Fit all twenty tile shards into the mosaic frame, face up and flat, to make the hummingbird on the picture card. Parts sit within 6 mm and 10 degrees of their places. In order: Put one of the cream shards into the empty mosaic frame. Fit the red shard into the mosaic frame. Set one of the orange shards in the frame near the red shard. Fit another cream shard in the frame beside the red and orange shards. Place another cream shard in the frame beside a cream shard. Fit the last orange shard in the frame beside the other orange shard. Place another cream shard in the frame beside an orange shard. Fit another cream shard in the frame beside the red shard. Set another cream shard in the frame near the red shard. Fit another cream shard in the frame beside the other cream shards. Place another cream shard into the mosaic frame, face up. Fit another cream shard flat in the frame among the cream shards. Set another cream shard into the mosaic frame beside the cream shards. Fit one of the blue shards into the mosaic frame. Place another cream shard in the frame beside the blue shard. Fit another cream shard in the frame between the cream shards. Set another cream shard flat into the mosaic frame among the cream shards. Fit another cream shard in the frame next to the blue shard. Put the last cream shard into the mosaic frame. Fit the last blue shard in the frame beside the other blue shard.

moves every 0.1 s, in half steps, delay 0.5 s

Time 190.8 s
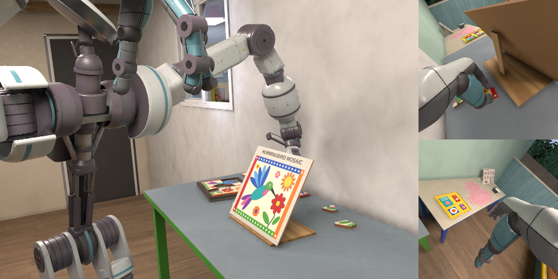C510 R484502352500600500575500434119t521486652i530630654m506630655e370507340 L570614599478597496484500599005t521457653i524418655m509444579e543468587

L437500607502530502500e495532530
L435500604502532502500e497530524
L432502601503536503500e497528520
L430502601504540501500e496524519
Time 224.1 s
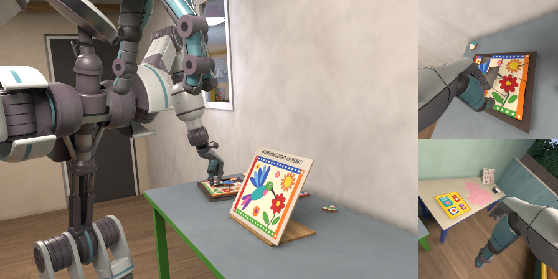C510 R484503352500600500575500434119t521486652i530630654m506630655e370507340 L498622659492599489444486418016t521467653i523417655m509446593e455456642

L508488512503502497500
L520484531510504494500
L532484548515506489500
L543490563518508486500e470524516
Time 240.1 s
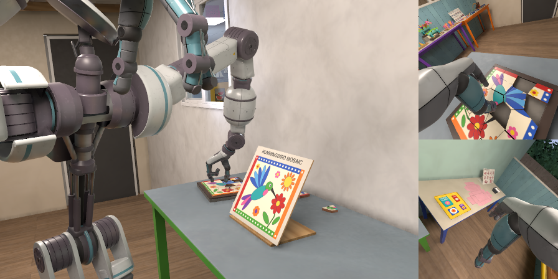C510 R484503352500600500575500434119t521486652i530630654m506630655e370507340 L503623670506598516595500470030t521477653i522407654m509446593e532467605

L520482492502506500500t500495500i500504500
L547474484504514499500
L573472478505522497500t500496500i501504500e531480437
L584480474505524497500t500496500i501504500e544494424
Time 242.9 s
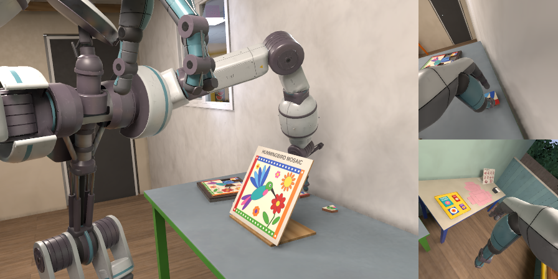C510 R484502352500600500575500434119t521486652i530630654m506630655e370507340 L597625632531594515543500410016t521468653i523416654m509446593e560483539

L496518499500504502500
L496524499
L498522500
L500518500
L500510500
L500506500
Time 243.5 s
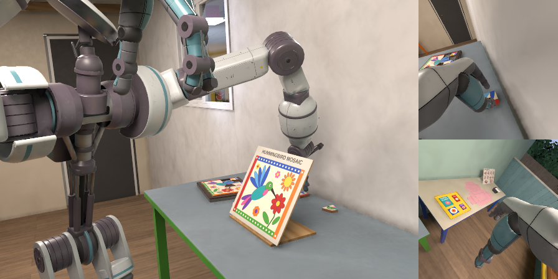C510 R484502352500600500575500434119t521486652i530630654m506630655e370507340 L597626632531594515543500410016t521468653i523416654m509446593e560484539

hold
hold
hold
Lt499496500i500502500
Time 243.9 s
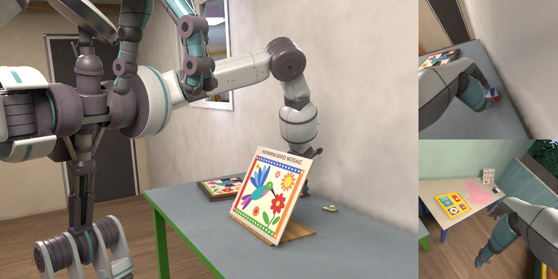C510 R484503352500600500575500434119t521486652i530630654m506630655e370507340 L597631632531594514541500409016t521468653i523416654m509446593e561489538

Lt500494500i501504500
hold
Lt500494500i501504501
Lt499495500i500504501
Lt499495500i500505500
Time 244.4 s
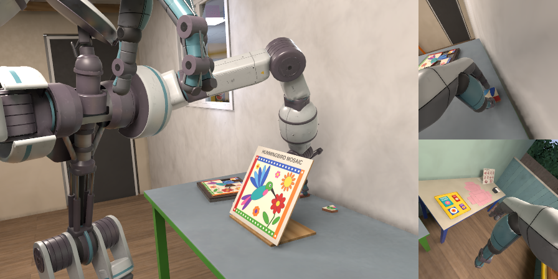C510 R484503352500600500575500434119t521486652i530630654m506630655e370507340 L597631631531594514541500409016t522467653i523417655m509446593e561489538

Lt499499499i500507499
L500508502500500500500
Lt500489497i501509497m500500499
Lt501481495i503515495m500501496
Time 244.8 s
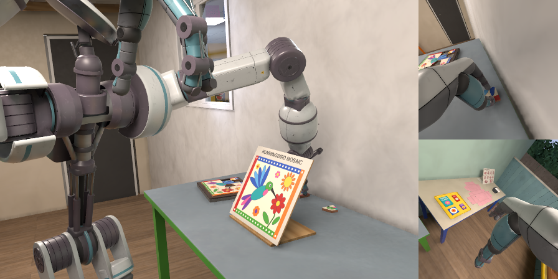C510 R483503352500600500575500434119t521486652i530630654m506630655e370507340 L597630631531594514541500409010t522464654i524421656m509446593e561489538

Lt501475493i503520493
L502506500m500500496
L502502500m500500496
L502496500m500500496
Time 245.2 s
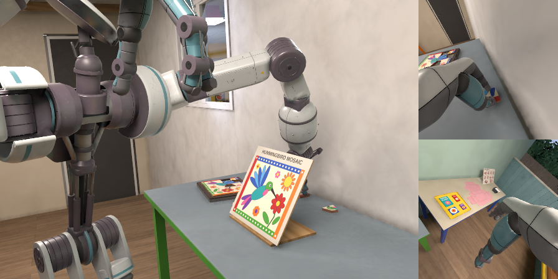C510 R484503352500600500575500434119t521486652i530630654m506630655e370507340 L596631632531594514541500409010t522466654i524424655m509446593e561489538

L502484500
L500472500t502482495i503516495m500500496
L498468500t502487497i502511497m500500496
L498472500m500500496
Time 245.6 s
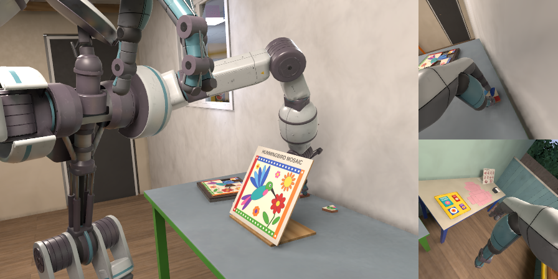C510 R484503352500600500575500434119t521486652i530630654m506630655e370507340 L597630631531594514541500409009t522464654i523423655m509446588e561489538

L500482500m500499497
L502492500
hold
Lm500499499
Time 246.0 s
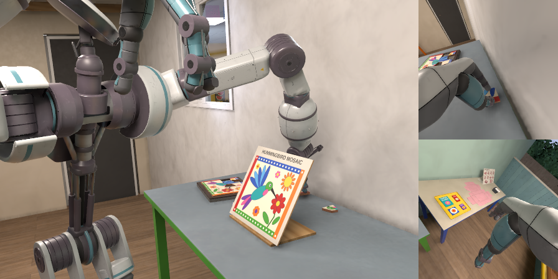C510 R484502352500600500575500434119t521486652i530630654m506630655e370507340 L597626632531594514541500409009t521464654i524423656m509446583e560484539

hold
L495494503
L492484508
L478472524
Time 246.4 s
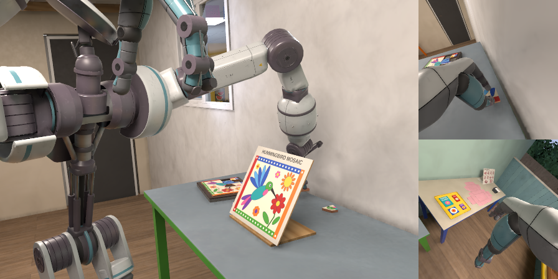C510 R484502352500600500575500434119t521486652i530630654m506630655e370507340 L597623632531594514541500409009t521463654i524423656m509445580e559481539

L457462546
L438464566
L424476579e506522499
L418488588
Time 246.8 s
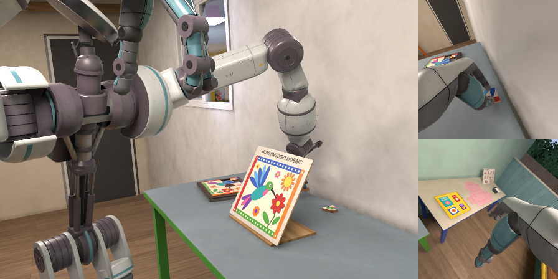C510 R484502352500600500575500434119t521486652i530630654m506630655e370507340 L596623632531594514541500409010t521463654i524423656m509444579e559481539

L420494590e512544519
L419500586500510500500e515560524
L420500582500528498500e517580522
L424498571502546498500t501487497i501512497e515582534
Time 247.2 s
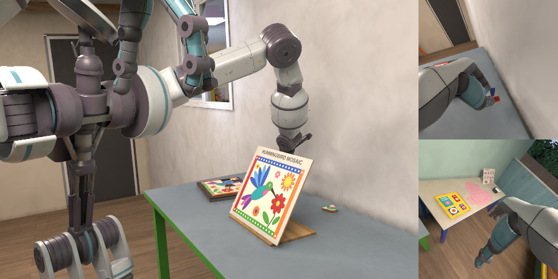C510 R483502352500600500575500434119t521486652i530630654m506630655e370507340 L584615645531594513541500409010t521463654i524423656m509444579e558479541

L438494556502558498500t502485496i502514496e504558564
L447496543501564496500t502483496i502516495e493526593
L455496535501566496500t502481495i503518494e475492626
L460500530499566496500t502479494i503520493e461474643
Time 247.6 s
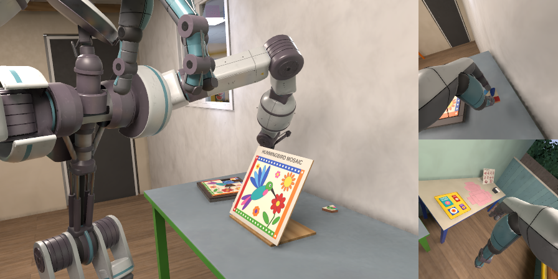C510 R484503352499600500575501434119t521486652i530630654m506630655e370508340 L566615663532594510532499405010t521463654i524423656m509444579e561491545

L465502527498566498500t503477493i503522492e451470645
L466502525498566498500e444476639
L468502522497566497500
L468502522497566497500
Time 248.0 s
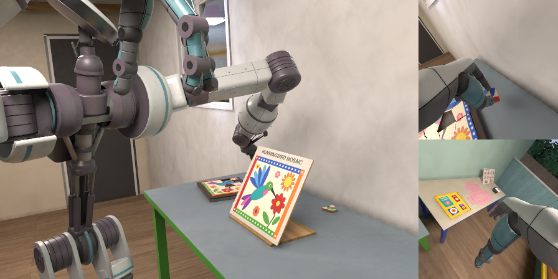C510 R484503352500600500575500434119t521486652i530630654m506630655e370508340 L556614672534594498494500400009t521463654i524422656m509444579e561498557

L470502522497566497500e457538591
L470502522497566497500e454530586
L470502522497566497500e453534580
L470502522496566499500
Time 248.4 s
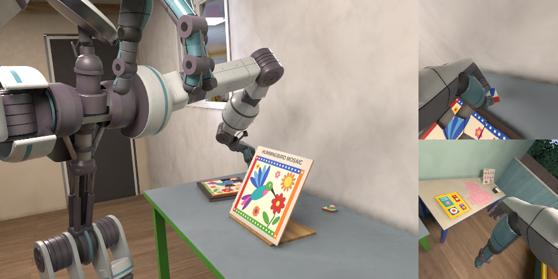C510 R484502352500600500575500434119t521486652i530630654m506630655e370507340 L548614677530594483448501414009t520463654i523423656m509444579e552493585

L470500522496566499500
L473500520496566499500
L473502518496566499500
L473500520496566499500
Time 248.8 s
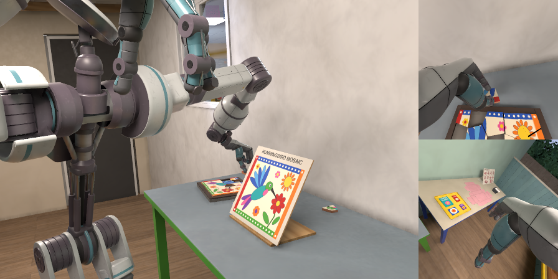C510 R484503352500600500575500434119t521486652i530630654m506630655e370508340 L540615682517594469411500454009t520463654i523423656m509444579e541501608

L471500520498564502500
L471500518498564502500
L474500517498564502500
L471502518498564502500
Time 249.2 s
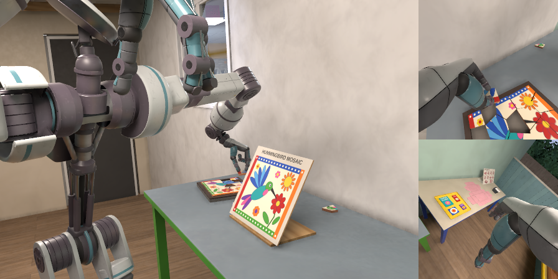C510 R484503352500600500575500434119t521486652i530630654m506630655e370507340 L532615686500593463400500501009t520463654i523423656m509444579e532509620

L472502516498566502500
L470502516498564502500
L472502514500562502500
L475510513500558502500
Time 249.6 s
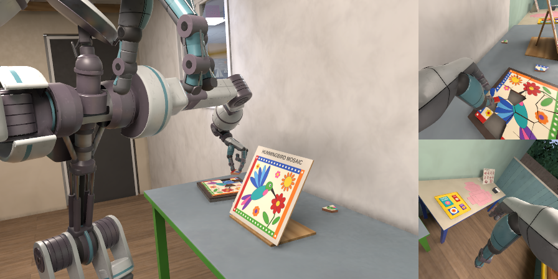C510 R484502352500600500575500434119t521486652i530630654m506630655e370507340 L525614690482592466412499547009t520463654i523423656m509444579e524516628

L479518510500550502500
L484526507500536502500
L491530504500522502500
L495528503500510500500
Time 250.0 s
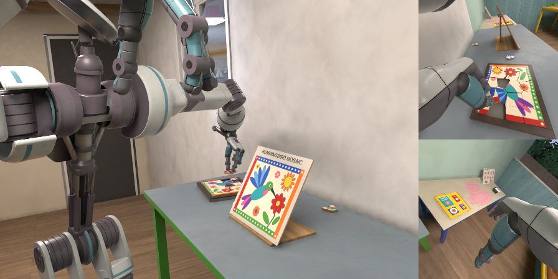C510 R484502352500600500575500434119t521486652i530630654m506630655e370507340 L518615694467592478443500582009t520463654i523423656m509444579e519520632

L500520502500504500500
L500512500t503480494i503519494
Lt502486496i502513496m500500499
Lt502488497i502511497
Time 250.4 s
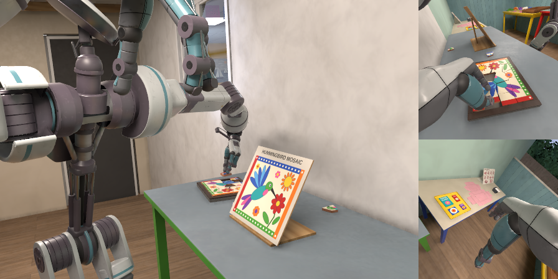C510 R484503352500600500575500434119t521486652i530630654m506630655e370507340 L514620696462591487468500595009t520463654i523423656m509444579e517522634

hold
hold
hold
L496502499502498502500
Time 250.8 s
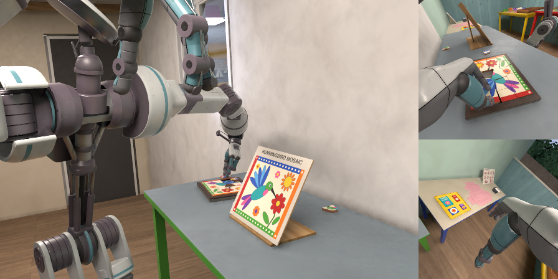C510 R484502352500600500575500434119t521486652i530630654m506630655e370507340 L514623697461591488470500595009t520463654i523423656m509444579e515524635

L495506497503498505500
L497506497501498504500
L500504498
L500506500
L500510500
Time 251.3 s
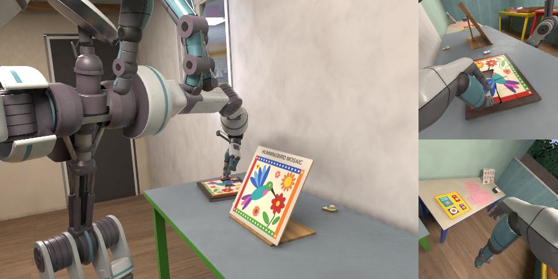C510 R484502352500600500575500434119t521486652i530630654m506630655e370507340 L514623697461591488470500595009t520463654i524423656m509444578e516524635

L500510498
L503506497
L503500497
L500498498
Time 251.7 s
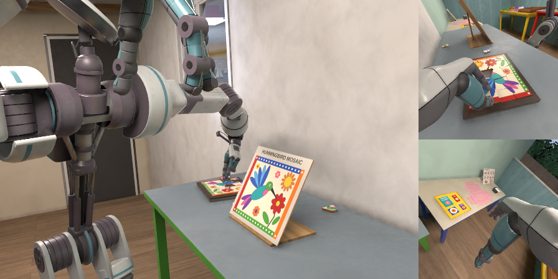C510 R484503352500600500575500434119t521486652i530630654m506630655e370507340 L513624696459591488469498595009t520463654i524423656m509444578e515524635

L498500502
L498502502
hold
hold
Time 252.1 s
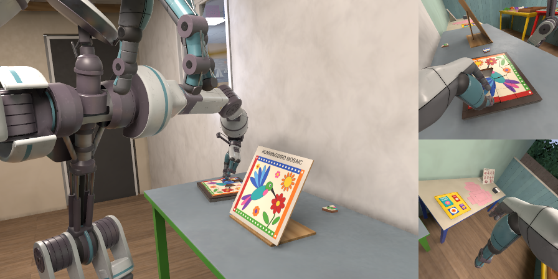C510 R484502352500600500575500434119t521486652i530630654m506630655e370507340 L513626696459591488469498595009t520463654i524423656m509444578e515525635

hold
L500502500m500500501
L500504500t502492498i501507498m500500502
Lt501500499i499499499m500501505
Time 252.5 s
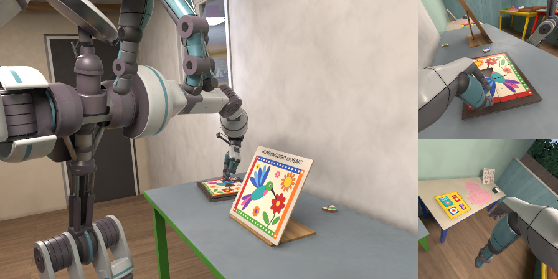C510 R484503352500600500575500434119t521486652i530630654m506630655e370507340 L513626696459591488469498595009t520463654i524423656m509444578e515525635

L500500500t501505499i498493499m500501512
L500494500t501506499i499493499m500501508
L500490500i499494500
L500484500m500500503
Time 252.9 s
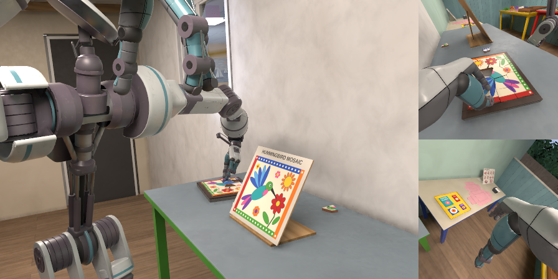C510 R484503352500600500575500434119t521486652i530630654m506630655e370507340 L513626696459591488469498595009t520463654i524423656m509444579e515525635

L500482500
L500486500
Lm499500502
L500500500
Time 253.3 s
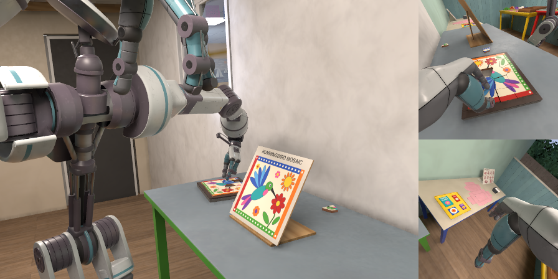C510 R484502352500600500575500434119t521486652i530630654m506630655e370507340 L513626696459591488469498595017t521468653i523416655m509446589e515524635

hold
Li500501500
hold
L500498498t500501501i500499500
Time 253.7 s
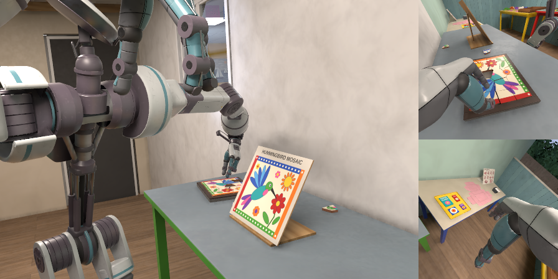C510 R484503352500600500575500434119t521486652i530630654m506630655e370507340 L513623696459591489469498595018t521469653i522415655m509446591e517523634

L504490493500504500500i500499500
L508480483500510500500
L521472462500526498500
L533470438501540496500
L546474414501552496500e586412413
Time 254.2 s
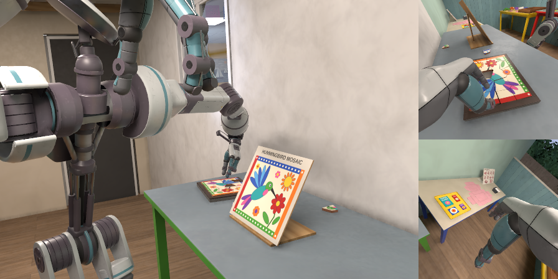C510 R484503352500600500575500434119t521486652i530630654m506630655e370507340 L513623696459591488469498595018t521469653i523415655m508446592e516523634

L551484403501560496500
L555492402499566496500
L554498406497566495500
L556500408497564495500
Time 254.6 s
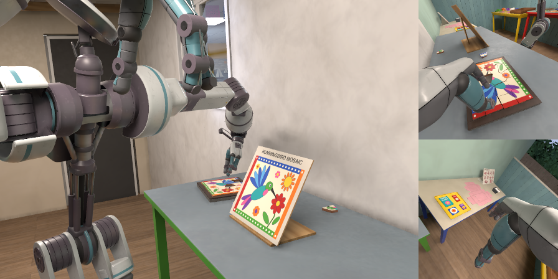C510 R483502352500600500575500434119t521486652i530630654m506630655e370507340 L517618689460592496486498599020t521470654i523414655m508446593e528513625

L556498408497564497500e546442398
L558498409497564497500e543450395
L559498411495564497500e536458397
L563498414495564497500e527458400
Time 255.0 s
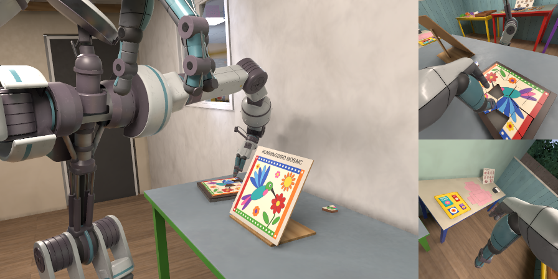C510 R484503352499600500575501434119t521486652i530630654m506630655e370507340 L528616669467593513531498595020t521470654i523414655m508446593e543496604

L562500418494566499500e523464399
L563500420494564499500e520472402
L563500422494564499500e515474407
L565502423494564499500e505468423
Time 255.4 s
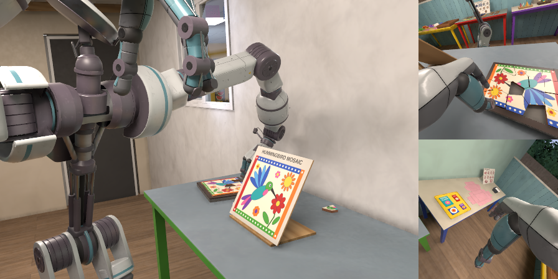C510 R484503352499600500575500434119t521486652i530630654m506630655e370507340 L541616651479595523571498570020t521470654i523414655m508446593e551484583

L569500423494564501500e494458455
L570498426494562501500e488456483
Re498500500 L569500432494562501500e485462494
L573500433492564500500e485466501
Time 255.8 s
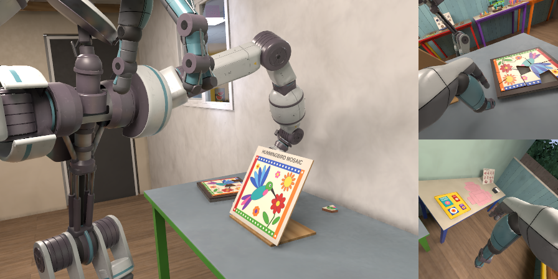C510 R484503352499600500575500434119t521486652i530630654m506630655e370507340 L554616636491596526594499535020t521470654i523414655m508446593e555479567

L573502433493564503500e488476509
L580498430493564503500e488480516
L579502434495564503500e491490523
L580502438495564503500e492498533
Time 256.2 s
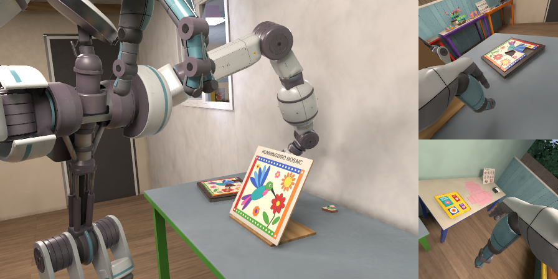C510 R484502352500600500575500434119t521486652i530630654m506630655e370507340 L571616618504597522598500482020t521470654i523414655m508446593e553469556

L582500439495562503500e497502520
L583504441495562503500e504512511
L580510445497560503500e507518506
L570520454497552503500
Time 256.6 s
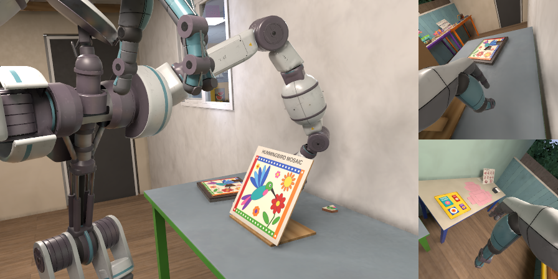C510 R484503352499600500575501434119t521486652i530630654m506630655e370507340 L586616605509598515583501443020t521470654i523414655m508446593e551465558

L558526462498542502500
L538532476498528500500
L521534488498516500500
L506528499
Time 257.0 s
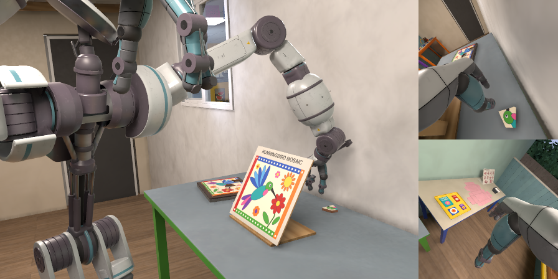C510 R484503352499600500575500434119t521486652i530630654m506630655e370507340 L606617590510599506543501410020t521470654i523414655m508446593e551468563

L500518502
L499508504
hold
L498502502
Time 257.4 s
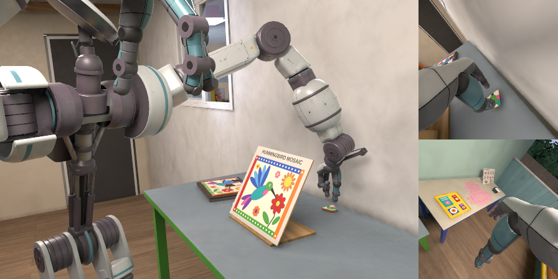C510 R484503352500600500575500434119t521486652i530630654m506630655e370507340 L615622583510599503523501403020t521470654i523414655m508446593e554472560

hold
L500500500
hold
hold
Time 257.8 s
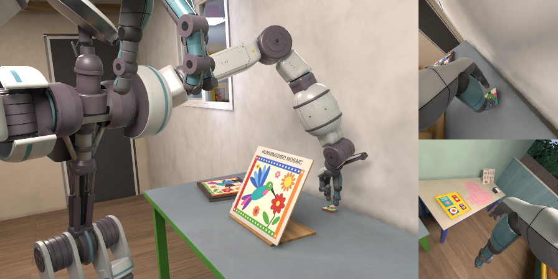C510 R484502352500600500575500434119t521486652i530630654m506630655e370507340 L615625583510599502521500402020t521470654i523414655m508446593e555475560

hold
L498510502500502500500
L496518501500504500500
L496524501500504500500
L498522500
L500518500500502500500
L500510500
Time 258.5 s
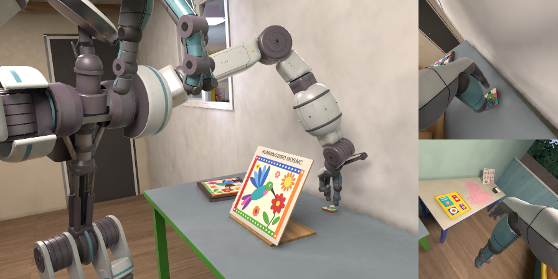C510 R484502352500600500575500434119t521486652i530630654m506630655e370507340 L615625583510599502521500402020t521470654i523414655m508446593e555476560

L500504500
hold
hold
hold
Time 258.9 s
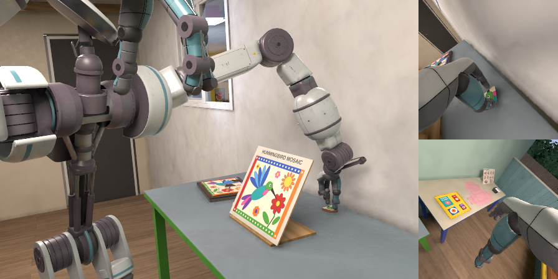C510 R484503352500600500575500434119t521486652i530630654m506630655e370507340 L615630583510599502519500402020t521470654i523414655m508446593e556478559

L500504500t500495500i500504500
Lt500494500i500506500
Lt500494500i500506500
Lt500494500i501507500
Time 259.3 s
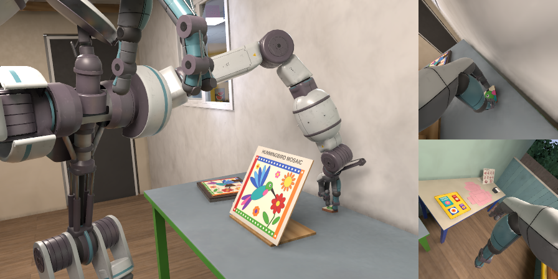C510 R484503352500600500575500434119t521486652i530630654m506630655e370507340 L615630583510599502518500402019t521470654i523414655m508446593e556479559

Lt500493499i501507499
Lt500498499i501507499
Lt500496499i500503499
Lt500489498i501509498m500500499
Lt501481495i502515495m501500496
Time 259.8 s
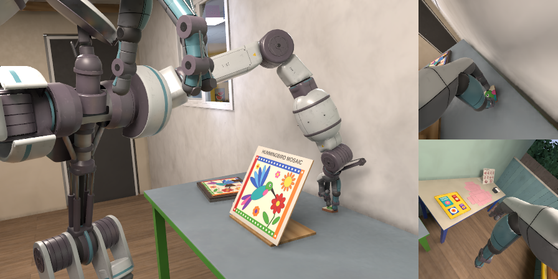C510 R483503352500600500575500434119t521486652i530630654m506630655e370507340 L615630583510599502518500402014t521467654i523419655m508446593e556479559

Lt502477493i503520493
L500502500m500500496
L500494500m500500496
L502484500t503479494i503519494m500500496
L500472500m500500496
L498468500
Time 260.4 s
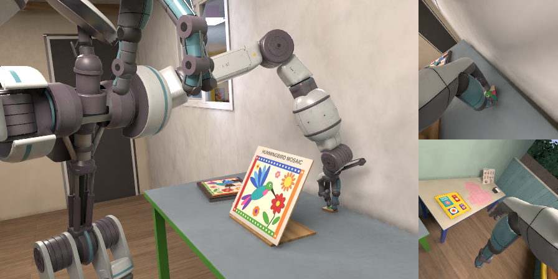C510 R483503352500600500575500434119t521486652i530630654m506630655e370507340 L615630583510599502519500402012t521466654i523422655m509446590e556479559

L498472500m500500496
L500482500
Lm500500497
Lm500499498
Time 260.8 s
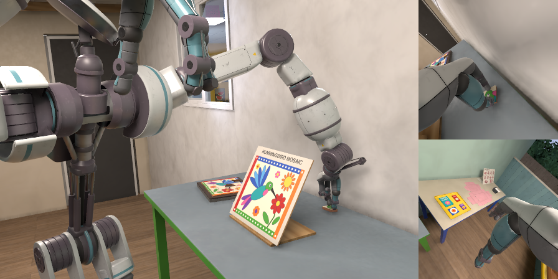C510 R484502352500600500575500434119t521486652i530630654m506630655e370507340 L615628583510599502519500402010t520465653i523423655m509446585e555476559

hold
hold
L493488503500496500500
L484476507500488500500
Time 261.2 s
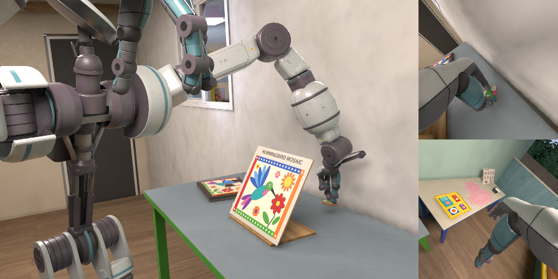C510 R483502352500600500575500434119t521486652i530630654m506630655e370507340 L614623583510599502518500402010t520465653i523423655m509446581e554473560

L465464517500474500500
L442462528502460500500e481466520
L426468536502446500500e479470528
L419480541502438500500e480482543
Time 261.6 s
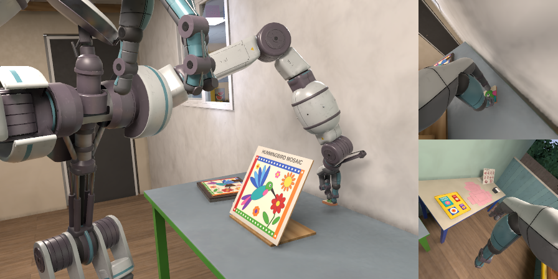C510 R484502352500600500575500434119t521486652i530630654m506630655e370507340 L615623583510599502519500402010t520465653i523423655m509445579e554472560

L413494548502434502500e485496548
L419496549500434502500
L419500551500434502500
L416502555502432502500
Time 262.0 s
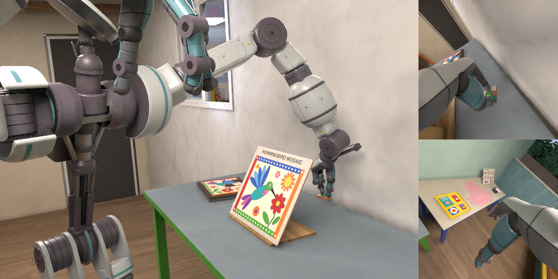C510 R484503352500600500575500434119t521486652i530630654m506630655e370507340 L607617587510599504536500407010t520465653i523423655m509445579e551467563

L420498554502432502500
L422498556500434502500
L425500559500434502500e472504559
L425500561500434502500e473506555
